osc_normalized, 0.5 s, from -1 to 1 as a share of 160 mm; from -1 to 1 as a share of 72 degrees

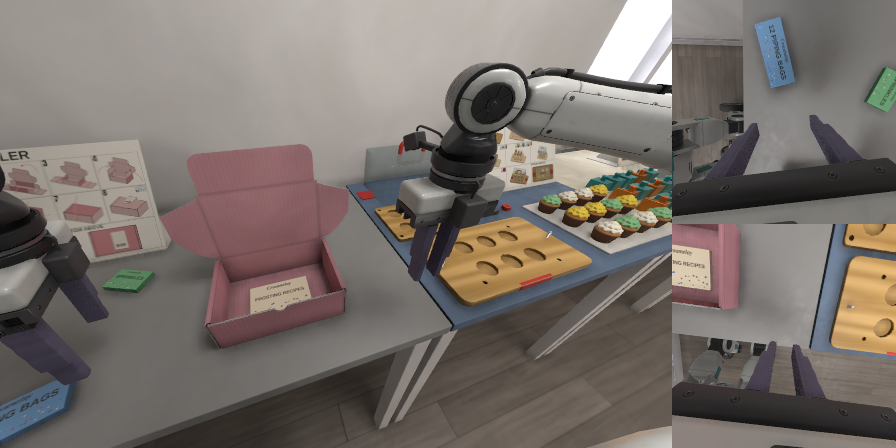R 361 -249 147, -1 0 -100, -1 -100 0, 26. L 413 274 112, -3 13 -99, 98 19 -1, 85. Base. Camera 153 -26 440, 77 -24 -60, -29 -96 0

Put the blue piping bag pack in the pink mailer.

[0.000, 0.000, 0.000, 0.000, 0.000, 0.000, 0.59, -0.187, 0.770, -0.008, 0.043, 0.004, 0.067, -0.33, 0.000, 0.000, 0.000]
